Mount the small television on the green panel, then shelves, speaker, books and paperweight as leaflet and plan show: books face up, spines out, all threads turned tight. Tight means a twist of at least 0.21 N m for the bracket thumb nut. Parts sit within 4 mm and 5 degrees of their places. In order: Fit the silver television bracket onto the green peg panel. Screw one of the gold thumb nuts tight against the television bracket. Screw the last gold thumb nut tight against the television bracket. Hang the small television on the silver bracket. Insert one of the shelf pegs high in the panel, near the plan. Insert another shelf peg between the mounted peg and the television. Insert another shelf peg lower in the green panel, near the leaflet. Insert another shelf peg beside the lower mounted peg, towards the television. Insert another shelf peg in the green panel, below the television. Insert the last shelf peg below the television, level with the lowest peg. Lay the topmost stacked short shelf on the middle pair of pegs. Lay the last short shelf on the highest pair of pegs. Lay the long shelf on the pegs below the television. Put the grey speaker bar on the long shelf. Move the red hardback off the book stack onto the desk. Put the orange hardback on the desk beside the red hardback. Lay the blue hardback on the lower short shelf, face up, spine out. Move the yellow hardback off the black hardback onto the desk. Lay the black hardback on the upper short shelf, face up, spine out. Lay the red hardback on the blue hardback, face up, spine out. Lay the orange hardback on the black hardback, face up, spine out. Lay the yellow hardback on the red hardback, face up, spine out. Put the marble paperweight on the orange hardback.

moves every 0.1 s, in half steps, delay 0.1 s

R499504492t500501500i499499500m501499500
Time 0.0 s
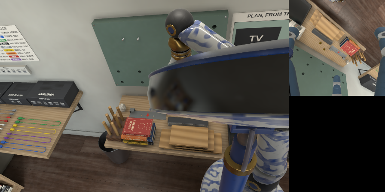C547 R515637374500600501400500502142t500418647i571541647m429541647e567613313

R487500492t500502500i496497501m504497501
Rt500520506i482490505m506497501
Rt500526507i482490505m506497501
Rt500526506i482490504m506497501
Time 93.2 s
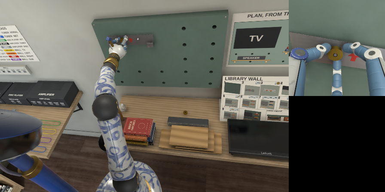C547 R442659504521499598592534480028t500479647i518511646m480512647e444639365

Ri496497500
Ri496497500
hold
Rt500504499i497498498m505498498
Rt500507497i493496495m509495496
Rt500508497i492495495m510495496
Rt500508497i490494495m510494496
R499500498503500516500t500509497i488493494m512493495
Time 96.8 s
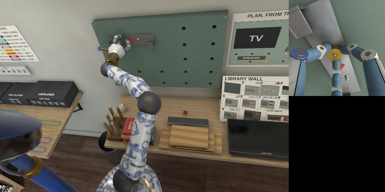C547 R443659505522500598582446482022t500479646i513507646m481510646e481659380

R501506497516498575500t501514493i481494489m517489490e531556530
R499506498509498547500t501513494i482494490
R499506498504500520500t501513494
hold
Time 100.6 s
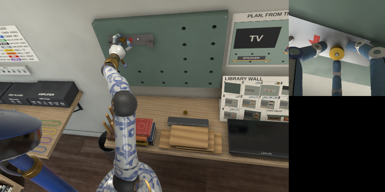C547 R442660505521499598403488521042t500471646i525514646m475515647e459643369

R500500500477500392500
R498498501477502392500
R500500500477502394500
R500500500477500394500
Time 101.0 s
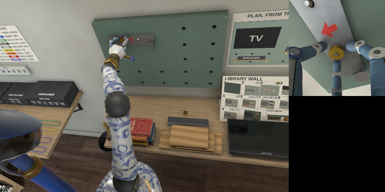C547 R442660505521499598426565516042t500471646i525514646m475515647e453641368

R500500500477500394500
R500500500477502394500e487498498
R500500500477502394500
R502500499477500392500
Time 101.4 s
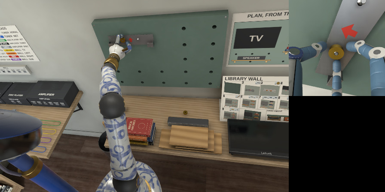C547 R442660505521500598496600501042t500471646i525514646m475515647e449640367

R499500498477500392500
R499500498477500394500
R500500500479500404500
R500500500482500420500
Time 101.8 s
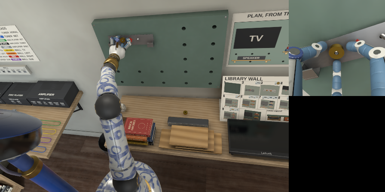C547 R442660505521500598570570485042t500471646i525514646m475515647e445640366

R500500500488500445500
R502500499496500476500
hold
hold
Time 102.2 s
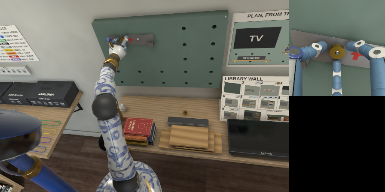C547 R442660505521500598592534481042t500471646i525514646m475515647e443640366

hold
Rt500505500i497498500m504497500
hold
Rt500505500m504497500
Rt500505500i497498501m505498500
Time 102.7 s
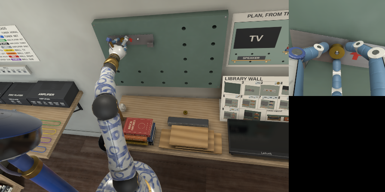C547 R442660505521500598592534481035t500475646i522513646m478512647e443640366

Rt500505500i497498501m505498500
Rt500505500i496498500m505498500
R500498500t500499500i495497500m505497500
Rt500499500i497498500m505497500
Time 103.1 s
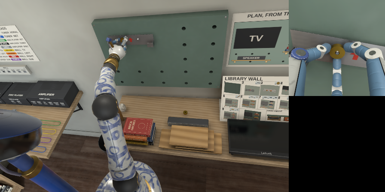C547 R442660505521500598592534481026t500479647i520511647m483510647e443640366

Rt500504498i496497498m504497498
Rt500511496i489494494m511494494
Rt500513495i486492492m514492491
hold
R500500500502500512500
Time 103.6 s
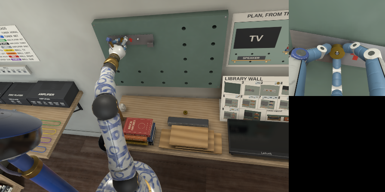C547 R442660505521500598592534481023t500480646i518511646m484509646e443640366

R499500498507500534500m513493493
R499500498514500561500
R500500500518500587500
R502500499521500602500t500512495i484492492m514491492
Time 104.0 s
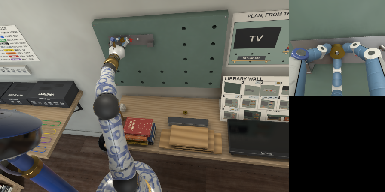C547 R442660505521499598575564484023t500480646i518510646m485509646e445640366

R502500499523500606500t500514494i482491491m516490491
R502500499523500606500t500516493i480491489m518489490
R501502497521500609500
R502502499521500609500
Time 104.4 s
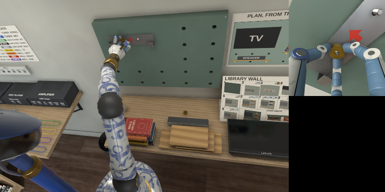C547 R442660505521499598506600499023t500480646i518510646m485509646e448640367

R502502499521500609500i481491490m518491490e525506506
R502504499521500607500
R502504499523500606500
R502506499523500608500
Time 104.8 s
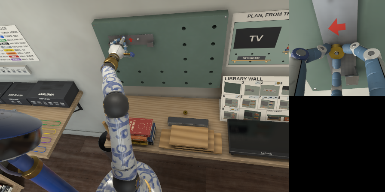C547 R442660505521500598432572515023t500480647i517510646m484509646e453641368

R502506499521500609500
R502506499521498609500
R500508500521498609500
R500508500521498607500
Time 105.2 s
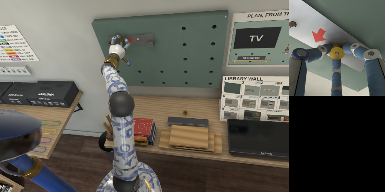C547 R442659505521499598402497521023t500481646i516511646m483509647e457642369

R498508501521498607500i484489491m520491489e535514511
R496506499521498609500e539518515
R496506499521498607500
R496506499523498606500
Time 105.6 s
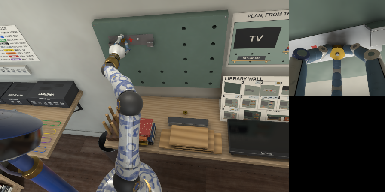C547 R443660505521500598436424514023t500482646i516512646m483510647e464645371

R494506500523498608500i484487490
R494506500521498609500t500513493m521489488
R494504500521498609500
R494504500523498606500e545542527
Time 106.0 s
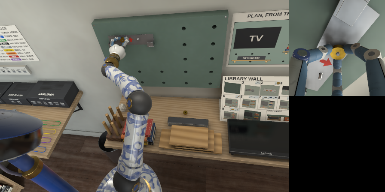C547 R443660505521500598512401497023t500483646i517512647m484511647e472650375

R494502500523498606500
R494502500523498608500
R492500501525498608500i481489490
R494500500521498596500
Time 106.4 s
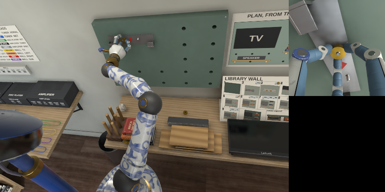C547 R443661505521500598580442483023t500482646i518511647m485511646e481659381

R493500498518498580500
R495500497512500555500
R496500499506500523500
hold
